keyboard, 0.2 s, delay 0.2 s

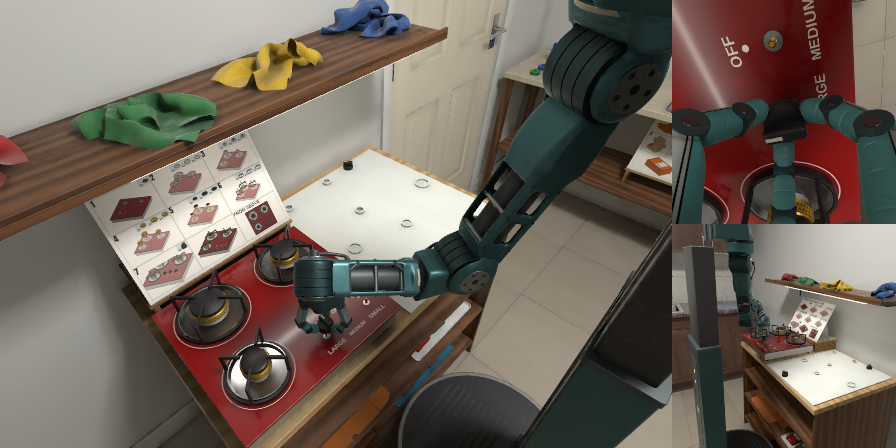R -64 721 488, -1 100 1, -2 1 -100, 29, tips 0 -23 152, 20 12 152, -20 11 152. Base. Camera 834, -4 67 74, 100 6 0

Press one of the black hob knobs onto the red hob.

> f1 x14
